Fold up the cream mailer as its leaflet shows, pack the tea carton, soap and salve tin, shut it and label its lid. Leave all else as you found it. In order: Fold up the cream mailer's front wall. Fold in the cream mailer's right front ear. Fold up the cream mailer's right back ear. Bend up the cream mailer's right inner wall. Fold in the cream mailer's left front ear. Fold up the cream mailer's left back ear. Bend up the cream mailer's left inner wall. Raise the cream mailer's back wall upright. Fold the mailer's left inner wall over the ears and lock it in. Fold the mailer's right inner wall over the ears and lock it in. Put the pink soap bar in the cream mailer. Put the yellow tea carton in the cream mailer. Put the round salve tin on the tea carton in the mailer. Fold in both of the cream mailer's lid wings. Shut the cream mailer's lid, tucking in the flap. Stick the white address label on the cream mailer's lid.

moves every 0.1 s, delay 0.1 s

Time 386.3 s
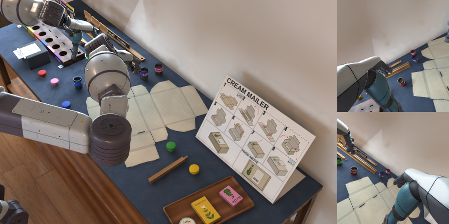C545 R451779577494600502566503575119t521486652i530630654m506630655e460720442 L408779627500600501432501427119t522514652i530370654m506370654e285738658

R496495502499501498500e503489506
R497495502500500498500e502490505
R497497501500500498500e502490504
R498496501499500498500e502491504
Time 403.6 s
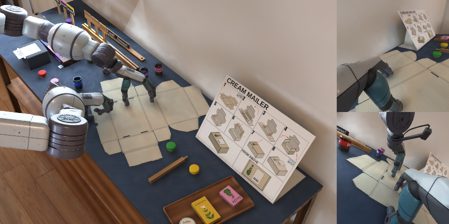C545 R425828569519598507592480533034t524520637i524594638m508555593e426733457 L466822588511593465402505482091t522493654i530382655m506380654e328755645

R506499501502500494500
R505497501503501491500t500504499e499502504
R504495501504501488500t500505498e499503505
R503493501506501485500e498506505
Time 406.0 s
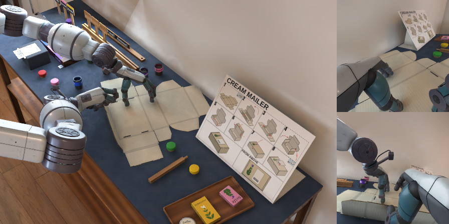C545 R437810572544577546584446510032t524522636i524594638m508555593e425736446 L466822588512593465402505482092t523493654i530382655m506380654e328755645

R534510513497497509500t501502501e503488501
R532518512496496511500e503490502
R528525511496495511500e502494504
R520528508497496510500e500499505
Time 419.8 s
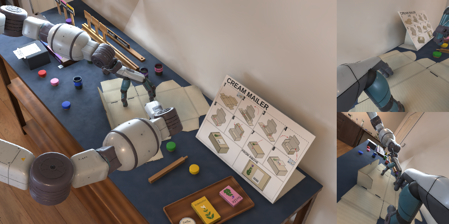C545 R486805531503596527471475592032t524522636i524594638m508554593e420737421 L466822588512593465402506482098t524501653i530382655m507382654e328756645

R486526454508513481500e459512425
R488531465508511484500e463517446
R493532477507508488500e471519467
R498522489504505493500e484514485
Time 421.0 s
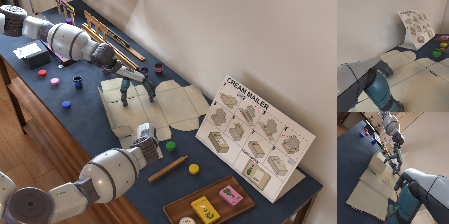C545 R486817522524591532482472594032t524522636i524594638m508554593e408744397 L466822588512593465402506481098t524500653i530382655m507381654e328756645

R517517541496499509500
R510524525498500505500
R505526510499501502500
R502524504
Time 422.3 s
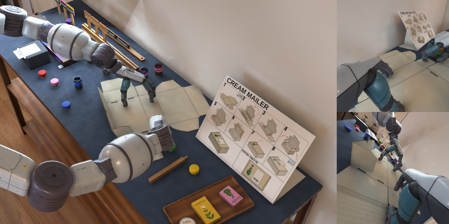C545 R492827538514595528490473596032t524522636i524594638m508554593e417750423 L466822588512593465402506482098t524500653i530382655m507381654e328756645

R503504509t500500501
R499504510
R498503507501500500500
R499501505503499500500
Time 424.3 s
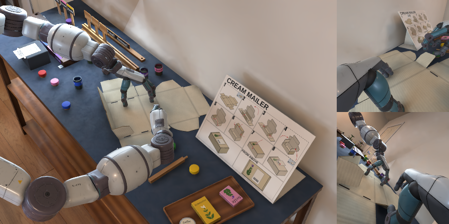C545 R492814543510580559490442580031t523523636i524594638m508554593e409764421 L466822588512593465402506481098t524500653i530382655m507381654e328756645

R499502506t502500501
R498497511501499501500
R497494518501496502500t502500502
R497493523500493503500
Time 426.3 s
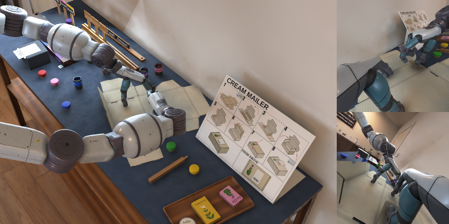C545 R484816566483586548471449581032t523521637i524594638m508554593e418755459 L466822588512593465402506481098t524501653i530382655m507382654e328756645

R507475475492500497500e507480467
R505478470489500496500e507477464
R503484462487500496500e506475461
R501493452487500496500e503478457
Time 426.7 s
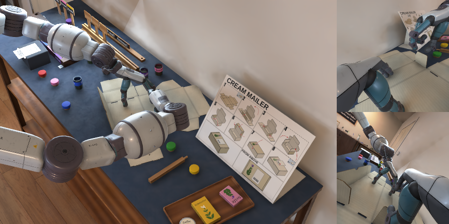C545 R487806555487591539469459586032t524522636i524594638m508554593e421747445 L466822588512593465402506481098t524501653i530382655m507382654e328756645

R499502445488500497500e498484454
R495510441490500498500e494490452
R491517443493499499500e490496454
R489523449e487503459
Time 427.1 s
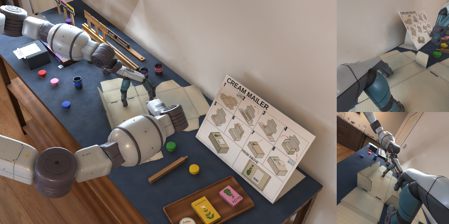C545 R486805533493597523468476592032t524522636i524594638m508554593e421740426 L466822588512593465402506481098t524501653i530382655m507382654e328756645

R489528458499500500500
R491534469
R494531480
R498519492
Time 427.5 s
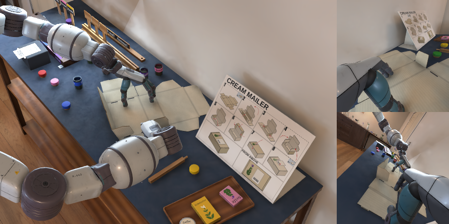C545 R482816514494598520468479592032t524522636i524594638m508554593e415743411 L466822588512593465402506481098t524500653i530382655m507381654e328756645

hold
R502502501
hold
R501506500 L498515499
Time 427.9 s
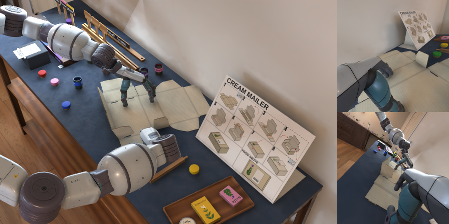C545 R481820512494598520467479592032t524522636i524594638m508554593e414745410 L466822588512593465402506481098t524501653i530382655m507382654e328756645

R501516501
R501524502 L498516499
R501524502e501507509
R501517502e501503506
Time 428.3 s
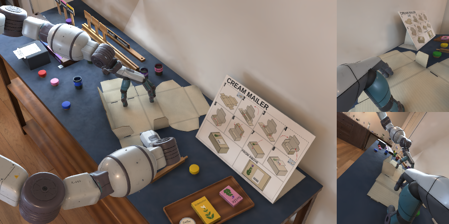C545 R480825512493598520467479592032t524522636i524594638m508554593e414748412 L466822588512593465402506481098t524501653i530382655m507382654e328756645

R500508505e501501504
R498504509
R497503512t500500501 L499516497
R498502511
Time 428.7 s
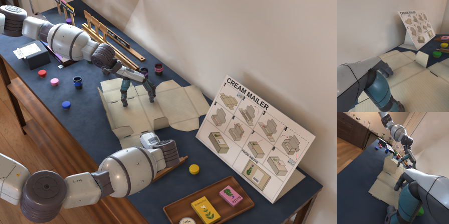C545 R480828513494598520467479592032t524522636i524594638m508554593e414748414 L466822588512593465402506481098t524500653i530382655m507381654e328756645

R499501507501499501500 L499516497
R499500505503499501500
R500498503504500502500
R500494503505500502500t500503499
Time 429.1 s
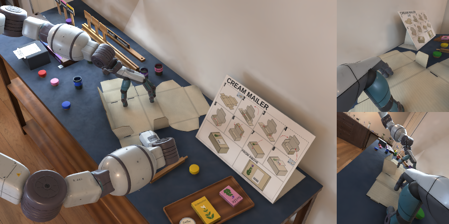C545 R480828515493598521467478592034t524519637i524594638m508554593e414749414 L466822588512593465402506481098t523501653i530382655m506382654e328756645

R500489504505499502500t500504499
R499485506
R498483510499500500500t499505498
R497485513496500499500
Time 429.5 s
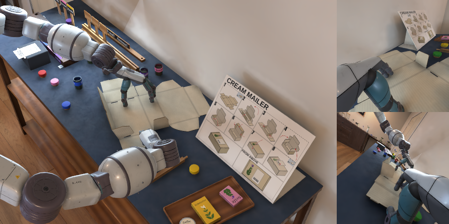C545 R479824515491596525467473591034t524519638i524594638m508554593e414749413 L466822588512593465402506481099t523501653i530382655m506382653e328756645

R497492511t499506497
hold
R499503505t499506497
hold
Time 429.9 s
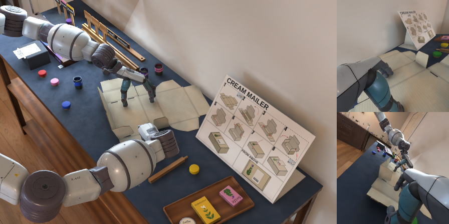C545 R479819517493597522467477592033t524521637i524594638m508554593e415746412 L466822588512593465402506481098t523501653i530382655m506382654e328756645

hold
hold
hold
R496499515489500497500e509483507
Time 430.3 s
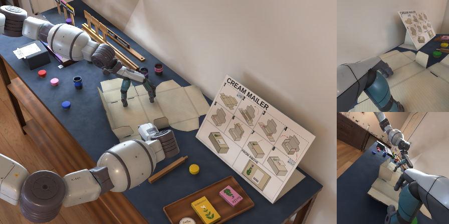C545 R479819517493597522467477592031t524522635i524594638m508554593e415746412 L466822588512593465402506481098t523501653i530382655m506382654e328756645

R492495525478500493500t499504500e518467516
R490493533471499490500e523459530
R489501533469499490500t499504500e522465542
R489506534469500490500e521470553
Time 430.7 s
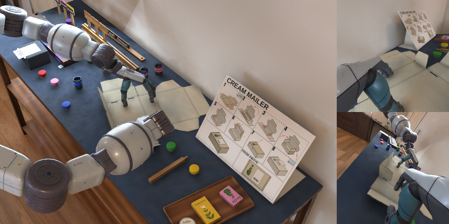C545 R477816521502600497467504594032t523521636i524594638m508554593e420735417 L466822587512593466402506481098t522501653i530382655m506381654e328756645

R490512533472500491500t500505500e518477558
R490516532481500494500 L499516500
R491520531493500499500 L498516501
R493522526509500504500t501503502
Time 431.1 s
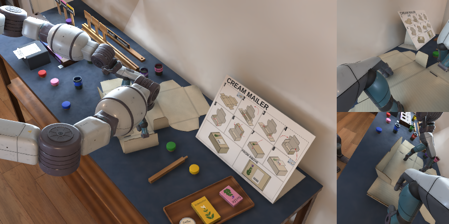C545 R473815533515591461470542586031t523523635i524594638m508554593e427724439 L466822588512593465402506481098t523500653i530382655m507381654e328756645

R495522519520500507500
R499516508517500506500t501497503
R502508499510500504500t501494503
R506496489513500505500t500495502e493508474
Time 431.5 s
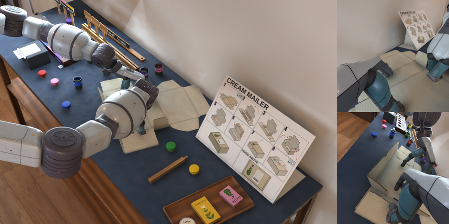C545 R470822541509596475468527591026t523527636i524594638m508554593e425733439 L466822588512593465402506482098t524500653i530382655m507381654e328756645

R510489477520500507500t500496501e488514457
R513484467523500508500e484517451
R512483468522500508500t499498500e484517458 L498514499
R511478477516503506500t500499500 L498504499t497502500i500499500m499500501
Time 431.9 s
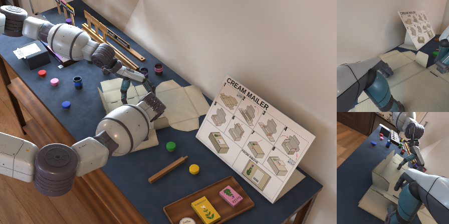C545 R472818535501600497466503594032t524521638i524594638m508554593e422737425 L466822588512593465402506482098t524501653i530382655m507381654e328756645

R509474488509506504500t500500499 L498491500t498504500i500498500m499498501
R507467501502514501500t500501499 L499468500t498505500i500497500
R505466509498521500500t500501499 L501447501m500498500e500477511
R504470514496527500500e503470488 L499444499e501474511
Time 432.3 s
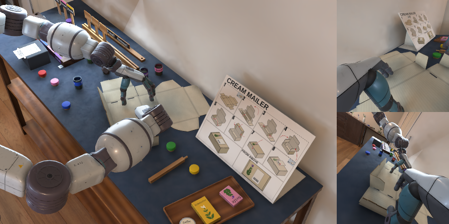C545 R476807530497599512476487596033t524521637i524594638m508554593e418737414 L466817588512593465402506481104t522504653i530380655m506380655e327754647

R505477516496530500500e504468493 L499452499e501478509
R506483516497526500500e504472497 L500464499e501484506
R504492510498515500500 L501480500
hold
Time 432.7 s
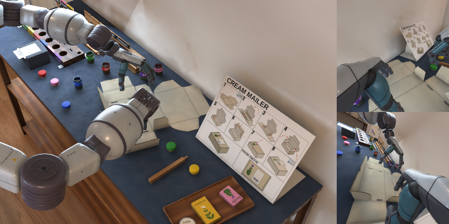C545 R478796536501600508513492599032t524521637i524594638m508554593e420725411 L466796588513593465402507481106t521506653i530379655m506379654e327745650

R500503500500501499500
hold
hold
hold
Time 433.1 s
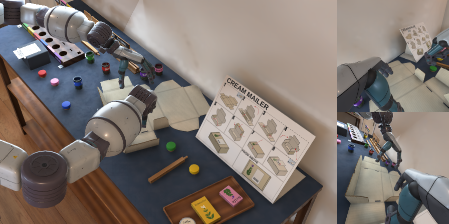C545 R479795537502600507518493598032t524521637i524594638m508554593e420723411 L466794588512593465402506481106t521506653i530379655m506379654e327744651

R500501500
R499501499 L500503501
L500503501
hold
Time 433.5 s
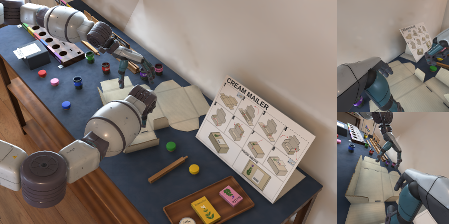C545 R479795536502600507518493598032t524521637i524594638m508554593e420723410 L466795588513593465402506481106t521506653i530379655m506379654e327744651

hold
hold
Rt500499503i500503504m500500503
Rt501491511i500513513m499504521
Rt503479515i503525515m498528548
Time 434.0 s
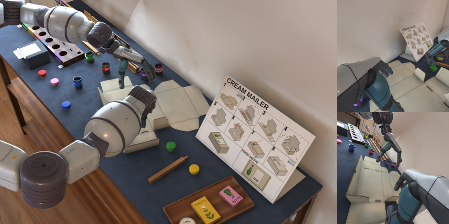C545 R478795536502600507518493598034t524520639i524597641m508554596e420723410 L466795588512593465402506481106t521506653i530379655m506379654e327745651

Rt497471511i504527509m498554552
Rt498477504i506515503m499563535
Rt498487500m500547512
Rt499495499i502504499m500524501
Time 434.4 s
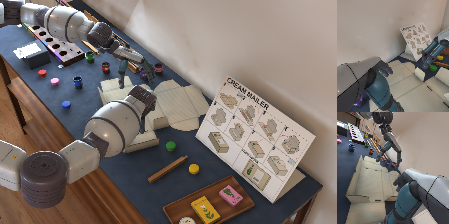C545 R478795536502600507518493598110t523490653i529626654m506614655e420723410 L466795588512593465402506481106t521506653i530379655m506379654e327745651

Rm500510499
Rt499499500
Ri500501500
Lt500501500i498498500m500510499
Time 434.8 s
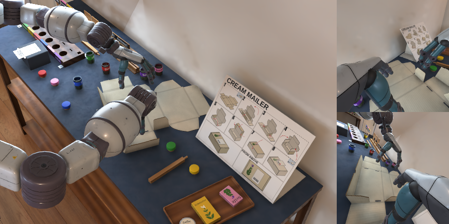C545 R478795536502600507518493598119t521486652i530630653m506630654e420723410 L466795588512593465402506481106t521506653i530379655m506379654e327745651

Lt500504500i496496499m500539488
Lt500506499i493494498m501555467
Lt500506499i494494498m502549451
Lm502526455
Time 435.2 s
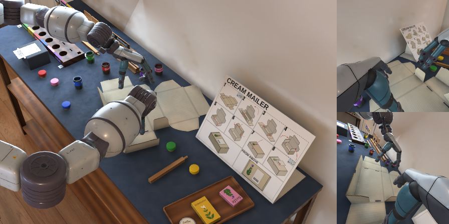C545 R478795536502600507518493598119t521486652i530630653m506630654e420723410 L466795588512593465402506481089t521511653i524373654m507429630e327745651

Lm501509474
hold
Lm500500497
hold
hold
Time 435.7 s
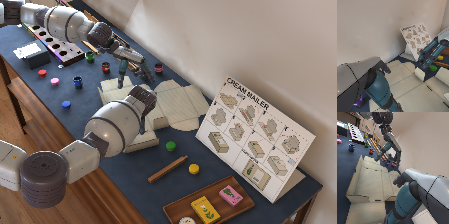C545 R478795536502600507518493598119t521486652i530630653m506630654e420724410 L466795588512593465402506481085t521513652i522370653m508445594e327745651

Rt500504501i500498501m500497500 L489502499501492501500t500494501i499509502
R499501502500502501500t500507501i500494501m500494500 L477504498502484503500t500490501i499512502
R499503512501511503500t500508501i500492501m500491500 L470505498503480504500t500489501i500513501
R499505523502521504500t500506500m500494500 L470503498503480504500t500490500i500511500
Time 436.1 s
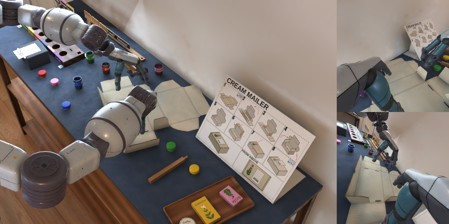C545 R478796537501600507520493598112t521492653i530625655m506625654e420724410 L460796588515594468405504468071t521505653i521381655m508445594e325746652

R499507530502527505500t500504500i500495500m500495500 L471504498504480504500t500490500i500510500
R500508530503528505500t500503500i500498500m500498500 L471505498504480504500t500489500i500510499e498505499
R499508530503528505500t500510501i500494501m500496500 L472504498504479505500t500490499i500510493e501504498
R500508529503529505500t500501500i500501500m500499500 L471504498504479505500t501490493i502510487e503505496
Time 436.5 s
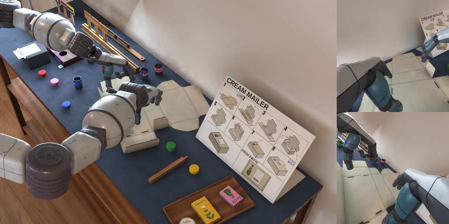C545 R478798548496599511554493584101t521498653i530619655m506619654e422722416 L448798587518596477418502443051t521492653i521396654m508445593e321749652

R500507530503528505500t500498500i500500499 L471504497504480505500t502489486i501504492e505507494
R500511528503527504500i500501499 L471505497504480505500t502492485i502503492e507508493
R499521522502521503500 L472505498504480505500t500495497i501505495m500501499
R499532516502515502500 L472505497504480505500t500498498i501504493
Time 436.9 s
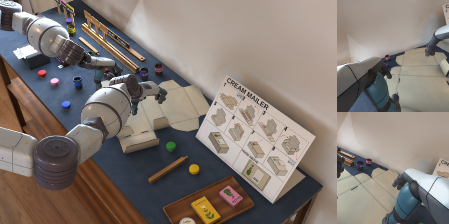C545 R477802560494598517581496558099t521498653i530618654m506618654e424726426 L437799587518597486438501422033t524479639i524405641m508445593e322752650

R500540508501508501500e497524515 L472505497504479505500t500500497i500500498
R501542503e497522510 L472505497503479505500t501501496
R500537501500501499500e496518507 L472504497503480505500t500501498
R500533499e496518505 L472506497504481506500i500499501e513507489
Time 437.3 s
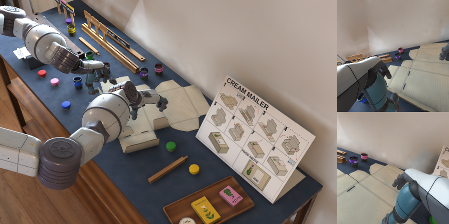C545 R477818563494598518587497550100t521498653i530618654m506618654e424735433 L426801587516599495462501407031t524478637i524406637m508446593e325756646

R501523500e497512504 L476506496504483505500e521481497
R500521499 L480511497503485504500e526460505
R499514500 L486514500502488503500e522461505
L490519501501492504500e514478501
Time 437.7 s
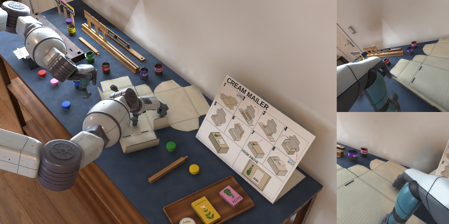C545 R477824563494598518587496549101t521497653i530618654m506618654e423740435 L416804586513599502484504401032t523478637i524405638m508446593e332751645

L496516501500496503500e508492499
Rm499500501
hold
Rm499500502
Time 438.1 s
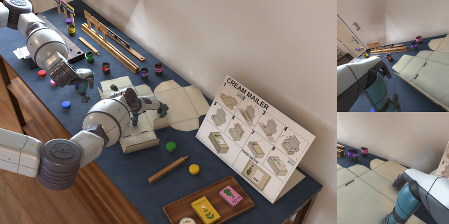C545 R477825563494598517587497549101t521497653i530618654m506618653e423740435 L413809586510599503489504401032t523478637i524405638m508446593e335746646

R499514499t501501500
hold
Rt501502500
L504500501
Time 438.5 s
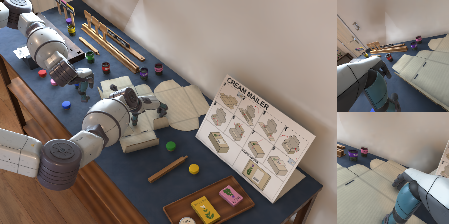C545 R477824563495598518587496549101t521497653i530618654m506618654e423740435 L413809586510599503489504401032t523478637i524405638m508446593e335745646

L504499501
hold
Rm500500501
Rt501503501
Rm500501501 L502504501
